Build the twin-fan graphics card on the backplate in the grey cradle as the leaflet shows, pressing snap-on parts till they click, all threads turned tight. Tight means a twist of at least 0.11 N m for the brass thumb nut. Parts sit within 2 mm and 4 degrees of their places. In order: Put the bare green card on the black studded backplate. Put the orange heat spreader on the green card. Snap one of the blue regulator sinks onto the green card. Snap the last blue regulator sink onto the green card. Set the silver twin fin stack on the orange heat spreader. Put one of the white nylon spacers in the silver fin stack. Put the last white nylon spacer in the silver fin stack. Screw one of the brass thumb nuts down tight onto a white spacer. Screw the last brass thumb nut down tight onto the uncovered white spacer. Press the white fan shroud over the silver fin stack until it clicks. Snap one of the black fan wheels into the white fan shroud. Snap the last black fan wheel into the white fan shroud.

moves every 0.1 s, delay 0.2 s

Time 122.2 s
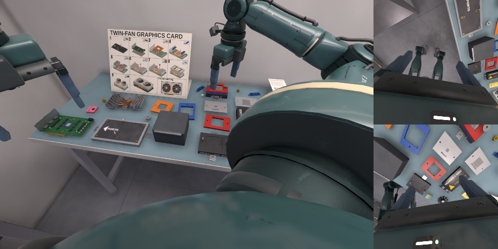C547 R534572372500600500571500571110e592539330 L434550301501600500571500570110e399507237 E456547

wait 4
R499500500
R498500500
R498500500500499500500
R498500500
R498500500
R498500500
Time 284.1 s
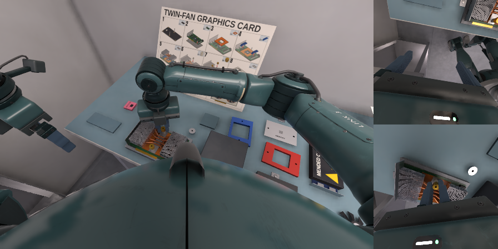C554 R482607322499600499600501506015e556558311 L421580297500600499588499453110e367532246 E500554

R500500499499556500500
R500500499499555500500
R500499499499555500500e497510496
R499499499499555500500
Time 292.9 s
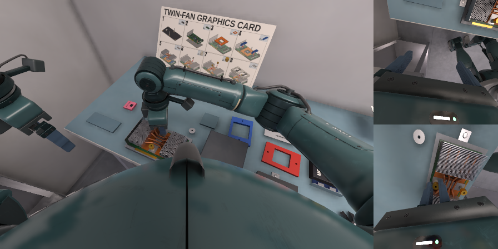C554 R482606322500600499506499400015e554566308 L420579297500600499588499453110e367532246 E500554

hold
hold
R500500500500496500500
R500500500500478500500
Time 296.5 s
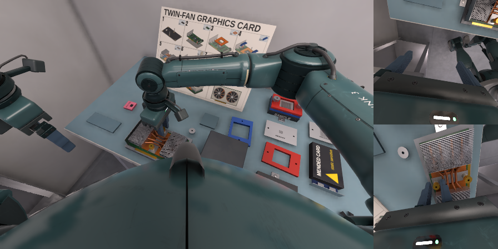C554 R482607322500600498464498407022e556544314 L420579297500600499588499453110e367532246 E500554

R500500500500500501487
hold
hold
hold
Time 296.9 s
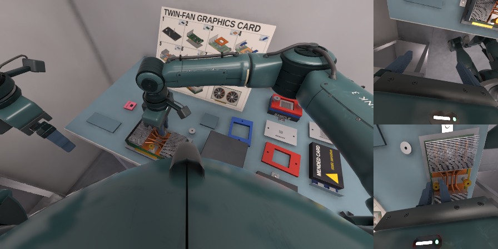C554 R482607321499600498469498405015e556544314 L420579297500600499588499453110e367532246 E500554

R500500500500504499500
R500500500500522499500e499498500
R500500500500542500500
R500500501500552500500
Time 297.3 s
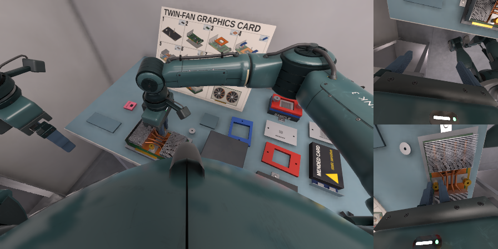C554 R482607321500600498464498407015e556544314 L420579297500600499588499453110e367532246 E500554

R500500501500555500500
R500500501500555500500e500502500
R500500501500555500500
R500500501500556500500
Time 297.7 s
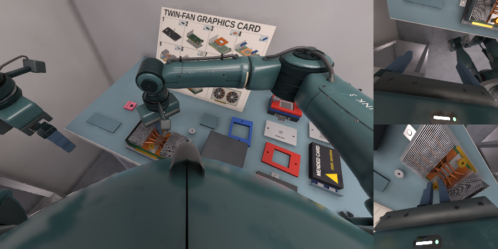C554 R482607321499600499411499455015e556546314 L420580297500600499588499453110e367532246 E500554

R501500501500556500500
R501500501500556500500e501504499
R501500501500553500500
R501500501500541500500
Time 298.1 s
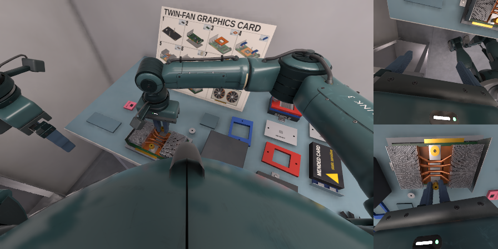C554 R481607321499600499405500532015e556547314 L420579297501600499588499453110e367532246 E500554

R502500501500528500500
R502500501500520500500
R502500501500519500500
R501500501500519500500e499497501
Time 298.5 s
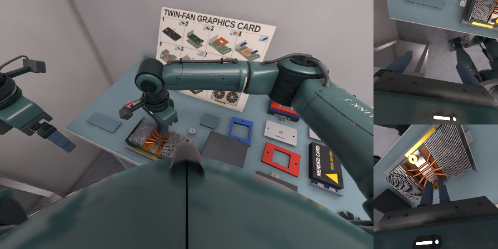C554 R481607321499600499434500575015e556549314 L421580297501600499588499453110e367532246 E500554

R500500500500497500500e500499500
hold
hold
hold
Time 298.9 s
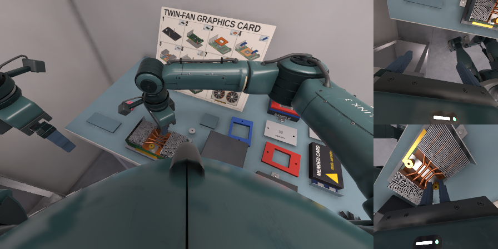C554 R481607321499600499441500580015e556549314 L420580297500600499588499453110e367532246 E500554

hold
R500500500500514500500
R500500500500529500500
R500500500500535500500
R500500500500532500500
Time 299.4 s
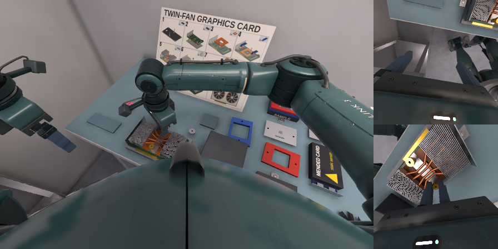C554 R481607321499600499445500583015e556550313 L420580297500600499588499453110e367532246 E500554

R500500500500523500500
R500500499500513500500
R500500499500506500500
hold
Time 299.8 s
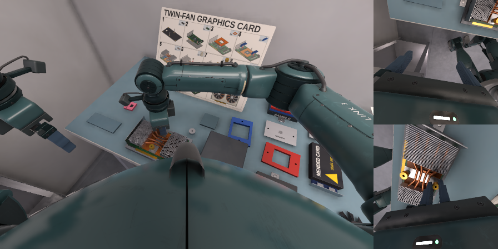C554 R481607322500600500484500599015e556552313 L420580297500600499588499453110e367532246 E500554

hold
R500500499500500500510
hold
hold
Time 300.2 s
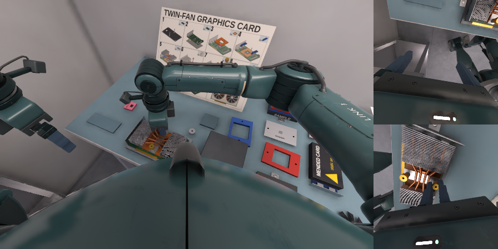C554 R481607322500600500489500599015e556552313 L420580297500600499588499453110e367532246 E500554

hold
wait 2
R500494500 L500494500
R501487500 L500486500
R503476498 L499473499
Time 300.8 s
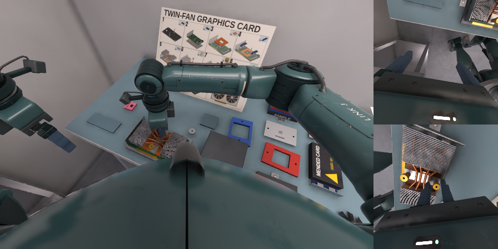C554 R481607321500600500489500599025e556552313 L420580297500600499588499453110e367532246 E500554

R506468494 L496466496500498500500
R513461487e513479504 L489470493500494500500
R521458480499500500517 L481483490500491500500
R528458474 L475505493500488500500
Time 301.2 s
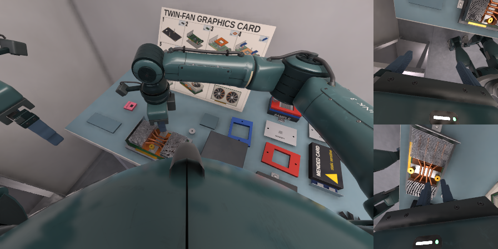C554 R483596320500600500489500599025e557548314 L419568296501600500589499455110e367531246 E500554

R532458471e531469500 L472524499500487500500
R533460470e530466498 L476534505499488500500
R531461470e527464495 L483532509500491500500
R527466474e524468494 L491522508
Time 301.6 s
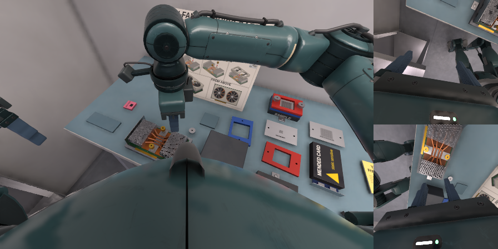C554 R495578309499600500489500599042e567537314 L409571294501600500596499471110e366534237 E500554

R522474479e520477494 L495513505500498500500
R513483487e512487496
R507493493e506495498
R502497498499500500500
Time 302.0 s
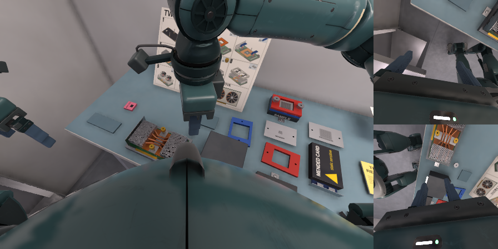C554 R505566299499600500489500599042e577525312 L405580297501600499597499477110e366536234 E500554

L500500500
R500500500
hold
hold
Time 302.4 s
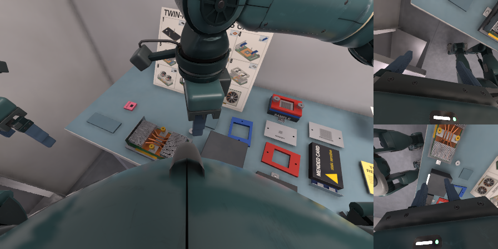C554 R506565298499600499489501599042e579524312 L405580297501600499597499477110e366536234 E500554

B500498498
B500496495
B500492491
B500489487
B500485484
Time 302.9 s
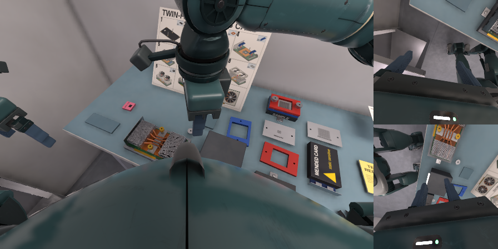C554 R506565298500600499489501599042e578524312 L405580297501600499597499477110e366536234 E500554

B500482480
B499479477
B499477473
B499474471
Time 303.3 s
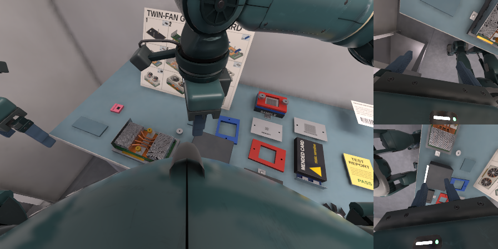C554 R506565298500600499489501599042e577524312 L405581297501600499597499477110e365536233 E500554

B499471468
B499468465
B499466462
B499465460
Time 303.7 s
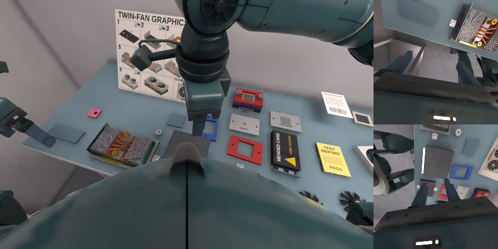C554 R506565298500600499489501599042e576524313 L405581297501600499597499477110e365536232 E500554

B499464458
B498462457
B498461456
B498460455
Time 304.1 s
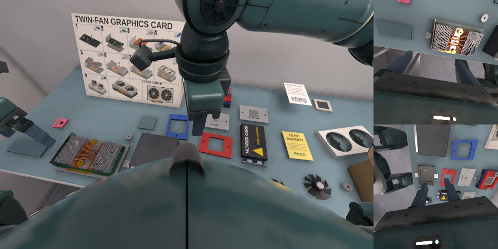C554 R506565298499600499489501599042e575524313 L405580297501600499597499477110e364536232 E500554

B499459454
B498459454
B498459454
B498459453
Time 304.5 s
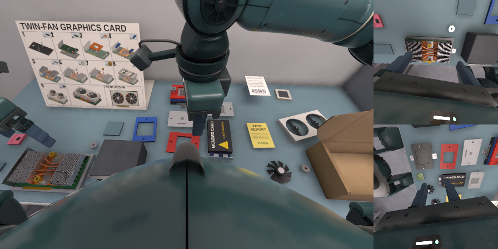C554 R506565298499600499489501599042e575524313 L405580297501600499597499477110e364536232 E500554

B499459454
B498460455
B498461456
B498463458
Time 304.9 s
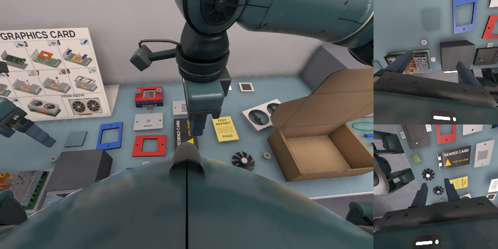C554 R506565298499600499489501599042e575524313 L405581297501600499597499477110e364536232 E500554

B499464459
B499466462
B499468464
B499470466
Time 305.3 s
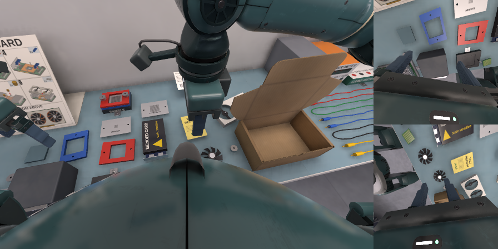C554 R506565298499600499489501599042e576524313 L405580297501600499597499477110e364536232 E500554

L500500500 B499472469
B499475472
B500478475
B500481478
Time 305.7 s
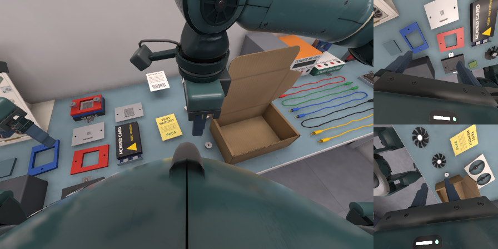C554 R506565298499600499489501599042e576524312 L405580297501600499597499477110e365536233 E500554

B500484482
B500487485
B500490489
B500494493
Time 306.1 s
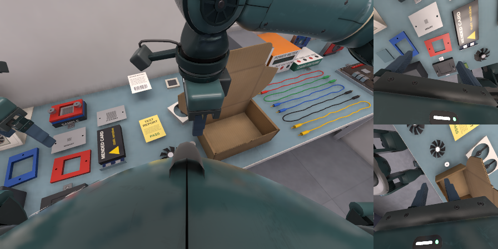C554 R506565298499600499489501599042e577524312 L405580297501600499597499477110e365536234 E500554

hold
hold
hold
hold
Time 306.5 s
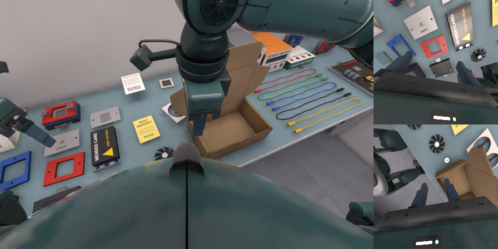C554 R506565298499600499489501599042e579524312 L405580297501600499597499477110e366536234 E500554

hold
L504501505500496500500
L509503511500491500500
L518505522500483500500
L526506530500476500500
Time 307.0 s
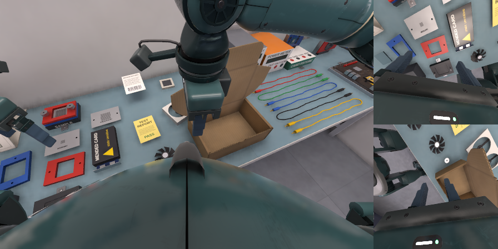C554 R506565298499600499489501599042e579524312 L406581298501600499598499479110e366536235 E500554

L533507537500470500500
L536509538500468500500
L538509538501466499500
L539509537501466499500e521487552
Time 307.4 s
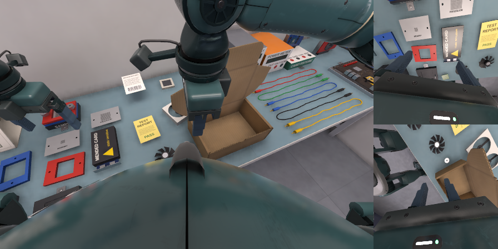C554 R506565298500600499489501599042e579524312 L415583309501600499599500510110e368531252 E500554

L540508535501466500500
L541508534501466500500
L542508532501466499500
L543509531501466499500
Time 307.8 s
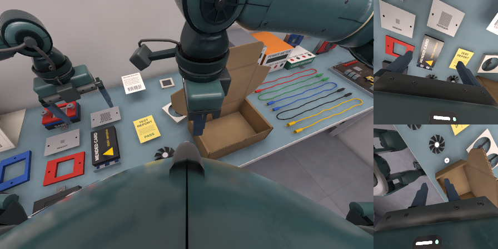C554 R506564298500600499489501599042e579524312 L431587324500600499583500555110e376525274 E500554

L544508529501466499500
L544508527500466500500
L545509526500466500500
L546510525501466500500e542500530
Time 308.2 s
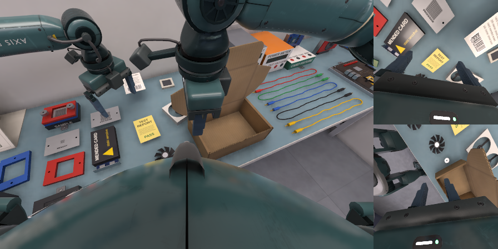C554 R506564298500600499489501599042e579524312 L449590337501600500548500588110e390525292 E500554

L547511523501466499500
L547512521501466499500
L549514520501466500500
L549515519501467500500
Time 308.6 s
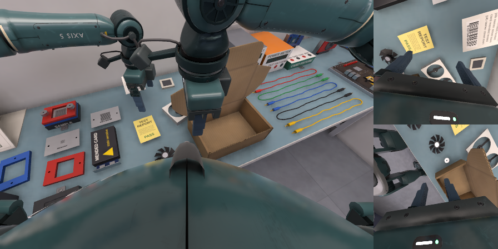C554 R506565298500600499489501599042e579524312 L468595348500600500501500600110e407525305 E500554

L549516517501467500500
L546517515501469499500
L537517511501476499500
L526517508501483500500
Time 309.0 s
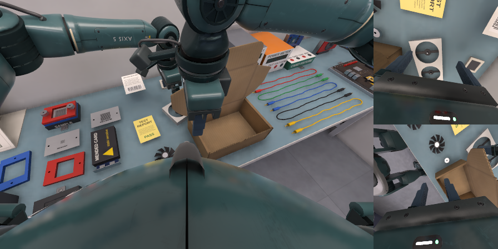C554 R506565298500600499489501599042e579524312 L488601355499600500455499589110e428530313 E500554

L514512504500490500500
L506507502
hold
L499501500501500500500
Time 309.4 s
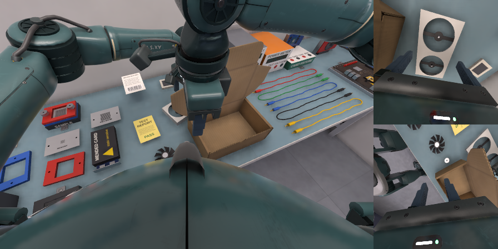C554 R506565298499600499489501599042e579524312 L500607359499600501433499574110e442535315 E500554

hold
hold
hold
L500503500499501500500
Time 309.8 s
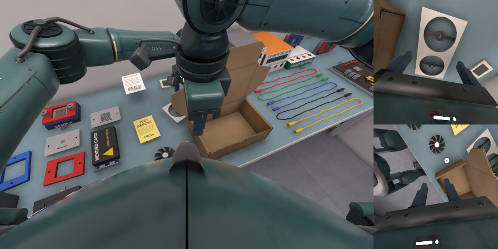C554 R506565298499600499489501599042e579524312 L500608359499600501432499573110e442535315 E500554

L499507499
L499512498499501500500
L498515498499501499500
L499516498
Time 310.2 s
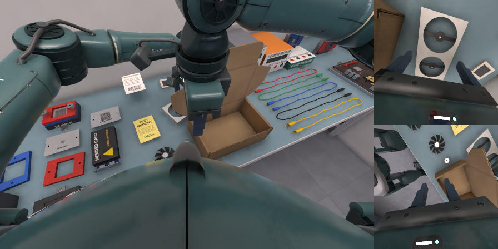C554 R506565298499600499489501599042e579524312 L500610359499600500433499574110e442536315 E500554

L499515499
L500511500
L500507500
L500503500
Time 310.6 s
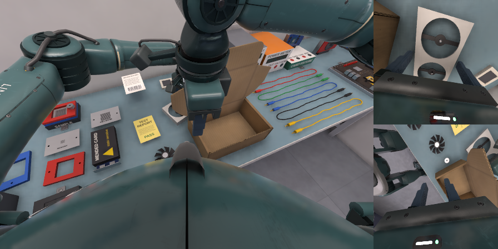C554 R506565298499600499489501599042e579524312 L500616358500600499433501575110e442539315 E500554

hold
hold
L500500500500500500480
hold
hold
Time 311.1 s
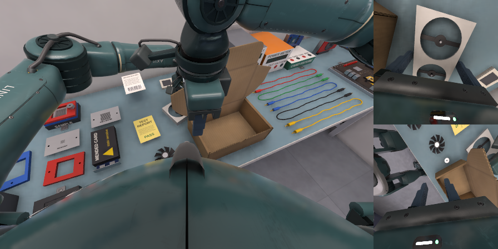C554 R506565298499600499489501599042e579524312 L499617358500600499433501575110e443541315 E500554

hold
hold
L500500500500500500492
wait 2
R507503500 L500495500
R517506500 L499487500
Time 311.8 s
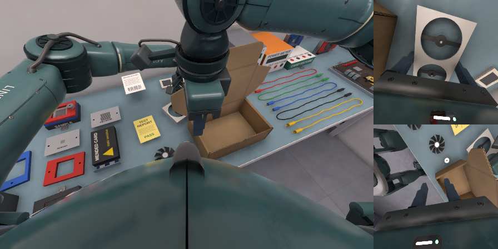C554 R506565298499600499489501599042e579524312 L500617358500600499433501575097e443541315 E500554

R533512499 L498475501500501500500
R546517499 L494467501
R556521499 L485461502500503500500
R560522499 L473462503500506501500
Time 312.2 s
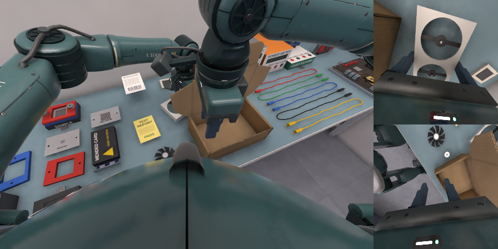C554 R516568298499600499489501599042e586526309 L499610358500600500434501575097e441538315 E500554

R563523499 L460467504499509501500
R563523499 L451474503499512500500e461481492
R563523499500500499500 L444483500500515500500e455488489
R563523499 L442490495500517500500e451493484
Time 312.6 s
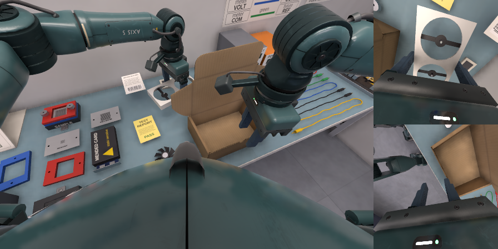C554 R540577297499600499489501599042e611535294 L486596360500600499441501581097e431529314 E500554

R562523499 L445496485499520500500e452496481
R561522499 L451497475500523501500
R555519499501500499500 L462498462500524501500
R544516499 L476499452500524501500
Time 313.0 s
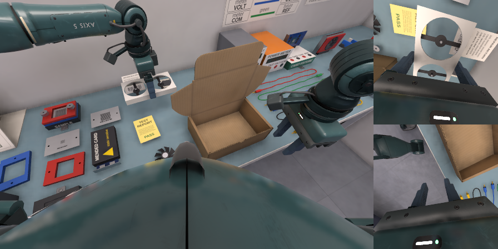C554 R566587297499600499489501599042e631537265 L464592356500600499465501594097e412525307 E500554

R528510500 L492500444499523500500
R514505500500500499500 L505500441499521500500
R505502500 L516499441499518501500
L521500445499515501500e500495499
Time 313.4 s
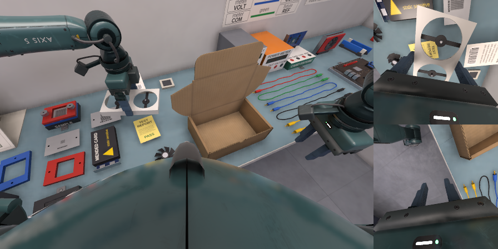C554 R581593297499600500489500599042e635535245 L456592335500600500498500600097e395524297 E500554

L522500453499512500500
L519500463499509500500
L513500477500505500500
L507501489500502500500
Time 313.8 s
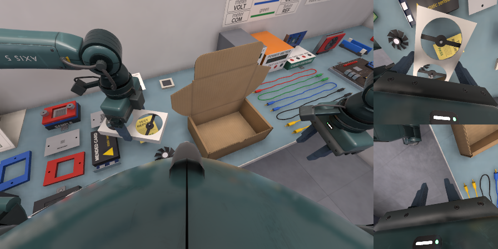C554 R582593297500600500489500599042e636535244 L463591314499600500518500598097e392523295 E500554

L503500496
L501500499
hold
hold
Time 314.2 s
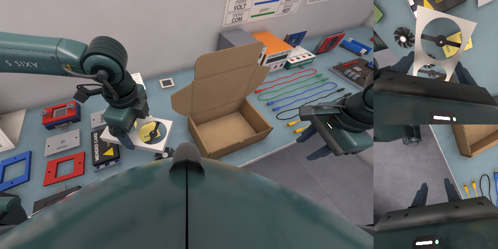C554 R582593297500600500489500599042e636535244 L466591310499600500522501598097e394523296 E500554

B500501501
B499503502
B499506504
B498509507
B498512510
B497515512
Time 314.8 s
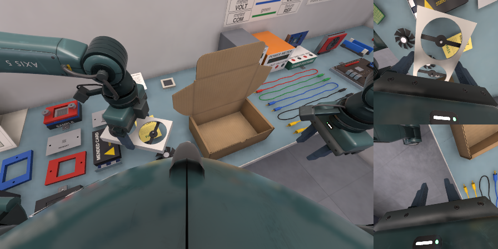C554 R582593297500600500489500599042e635535245 L466591310499600500521501598097e394523296 E500554

B496518514
B495522516
B494524518
B494526520
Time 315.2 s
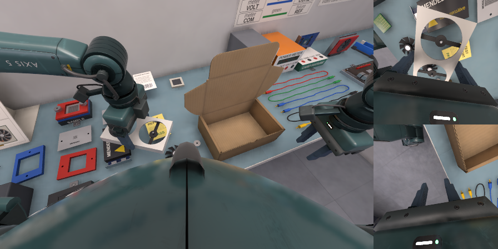C554 R582593297500600500489500599042e635535244 L466591310499600500521501598097e394523296 E500554

B494529523
B493531524
B492533525
B492535527
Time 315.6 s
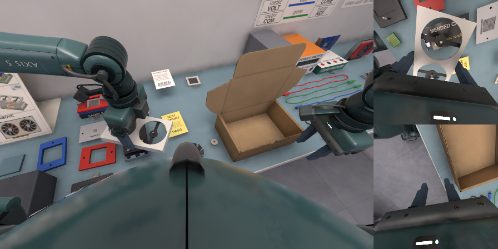C554 R582593297500600500489500599042e635535245 L466591310499600500521501598097e394523296 E500554

B492536529
B491537530
B491539530
B491540530
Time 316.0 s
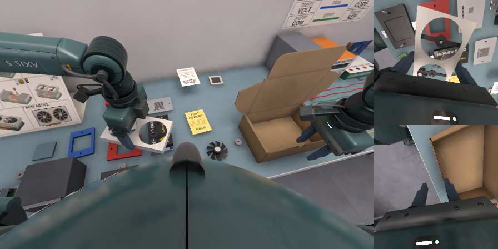C554 R582593297500600500489500599042e636535245 L466591310499600500521500598097e394523296 E500554

B491541531
B490541532
B490541532
B490541532
